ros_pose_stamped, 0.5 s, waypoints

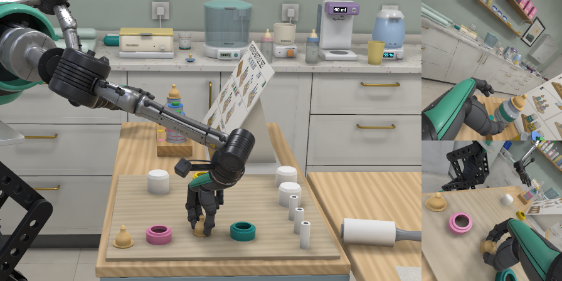R 226 -658 27, 1 1 -100, 16 99 1, 23, tips 15 26 124, 24 65 126, 6 64 124, -10 40 63, -21 39 56. L 504 -5 89, 80 -48 -36, -51 -86 -1, 66, tips 15 -6 124, 24 -87 126, 6 -87 125, -10 -40 66, -22 -39 60. Base. Camera -542 -1703 642, 57 76 -32, 80 -59 2
right_pose: {position: {x: 0.2260, y: -0.6577, z: 0.0265}, orientation: {x: 0.081, y: 0.997, z: 0.003, w: 0.003}}
right_gripper: {position: 0.0232}
right_thumb: {thumb_x: 0.0152, thumb_y: 0.0262, thumb_z: 0.1239}
right_index: {index_x: 0.0240, index_y: 0.0646, index_z: 0.1255}
right_middle: {middle_x: 0.0060, middle_y: 0.0644, middle_z: 0.1245}
right_ring: {ring_x: -0.0097, ring_y: 0.0400, ring_z: 0.0629}
right_little: {little_x: -0.0209, little_y: 0.0394, little_z: 0.0564}
left_pose: {position: {x: 0.5037, y: -0.0048, z: 0.0891}, orientation: {x: 0.795, y: -0.221, z: 0.545, w: 0.147}}
left_gripper: {position: 0.0659}
left_thumb: {thumb_x: 0.0150, thumb_y: -0.0063, thumb_z: 0.1244}
left_index: {index_x: 0.0236, index_y: -0.0869, index_z: 0.1256}
left_middle: {middle_x: 0.0058, middle_y: -0.0875, middle_z: 0.1251}
left_ring: {ring_x: -0.0100, ring_y: -0.0402, ring_z: 0.0663}
left_little: {little_x: -0.0217, little_y: -0.0393, little_z: 0.0597}
base: {forward: 0.0000, left: 0.0000, turn_left: 0.000}

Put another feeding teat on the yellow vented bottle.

right_pose: {position: {x: 0.2451, y: -0.6215, z: 0.0696}, orientation: {x: 0.082, y: 0.997, z: 0.003, w: 0.003}}
right_gripper: {position: 0.0082}
right_thumb: {thumb_x: 0.0169, thumb_y: 0.0374, thumb_z: 0.1210}
right_index: {index_x: 0.0229, index_y: 0.0574, index_z: 0.1235}
right_middle: {middle_x: 0.0060, middle_y: 0.0603, middle_z: 0.1234}
right_ring: {ring_x: -0.0096, ring_y: 0.0410, ring_z: 0.0572}
right_little: {little_x: -0.0211, little_y: 0.0407, little_z: 0.0524}
left_pose: {position: {x: 0.5036, y: -0.0046, z: 0.0892}, orientation: {x: 0.795, y: -0.221, z: 0.545, w: 0.147}}
left_gripper: {position: 0.0664}
left_thumb: {thumb_x: 0.0152, thumb_y: -0.0060, thumb_z: 0.1244}
left_index: {index_x: 0.0236, index_y: -0.0871, index_z: 0.1256}
left_middle: {middle_x: 0.0058, middle_y: -0.0877, middle_z: 0.1251}
left_ring: {ring_x: -0.0101, ring_y: -0.0402, ring_z: 0.0658}
left_little: {little_x: -0.0214, little_y: -0.0393, little_z: 0.0593}
base: {forward: -0.0001, left: -0.0001, turn_left: 0.000}
